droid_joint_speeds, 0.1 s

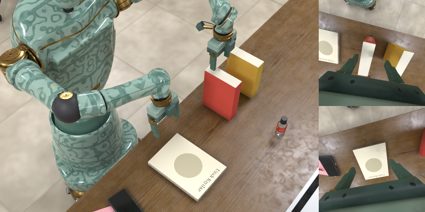R joints 114 10 -101 84 -115 96 -136, 554 -6 171, 14 0 -99, 0 100 0, 97. L joints 134 46 -117 89 144 -105 70, 557 294 253, 0 0 -100, 0 100 0, 75. Torso joints 229. Camera 1142 -648 1388, -43 44 -79, 75 66 -4

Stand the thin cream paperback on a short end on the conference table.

[-0.34, -0.06, -0.15, -0.39, -0.28, -0.49, 0.01, 0.13, 0.42, 0.61, -0.12, 0.76, 0.07, -0.24, 0.28, 0.32, 0.000]
